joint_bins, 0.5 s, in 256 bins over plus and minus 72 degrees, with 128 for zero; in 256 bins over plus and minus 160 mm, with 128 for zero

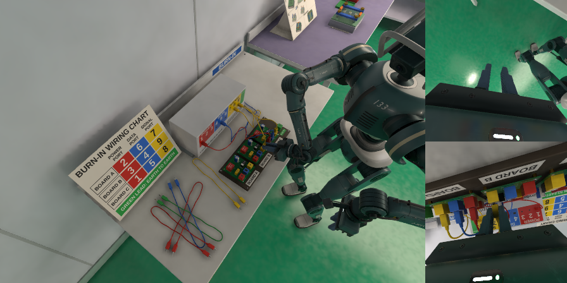R joints 93 -13 -133 92 67 -103 -20, 438 -62 67, 58 -66 -48, 75 66 1, 13. L joints -26 104 31 115 103 -83 -7, 381 375 229, 7 -5 -100, -64 -77 -1, 22. Torso joints 416. Base. Camera 833 524 1055, -12 -55 -82, -98 21 1

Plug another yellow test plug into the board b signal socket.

127 128 128 127 128 128 128 0 128 128 128 128 128 128 128 52 128 128 128 128
